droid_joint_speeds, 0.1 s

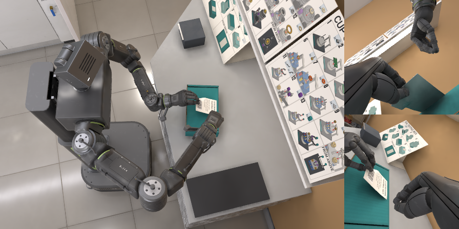R joints 107 43 -116 102 109 -27 -13, 545 -74 167, 9 16 -98, 48 86 18, 0, tips 12 35 103, 18 42 105, 4 41 105, -10 42 102, -23 44 92. L joints 17 24 -63 116 -75 -64 84, 491 29 128, 93 -1 -36, -36 3 -93, 0, tips 12 -34 104, 16 -42 105, 4 -43 105, -10 -38 102, -23 -40 92. Torso joints 765. Base. Camera 377 -550 1534, 0 35 -94, 100 -3 -1

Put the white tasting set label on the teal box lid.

[0.00, 0.00, 0.00, 0.00, 0.00, 0.00, 0.00, 1.00, 0.000, 0.000, 0.000, -0.011, -0.011, -0.005, 0.000, 0.000, 0.000, 0.000, 0.000, 0.000, 0.000, 0.000, 0.000, -0.06, 0.02, -0.04, -0.02, -0.10, -0.02, 0.08, 1.00, -0.010, 0.050, 0.015, 0.000, -0.042, 0.011, 0.000, -0.020, 0.006, 0.000, 0.000, 0.000, 0.000, 0.000, 0.000, 0.000, 0.000, 0.000, 0.00]
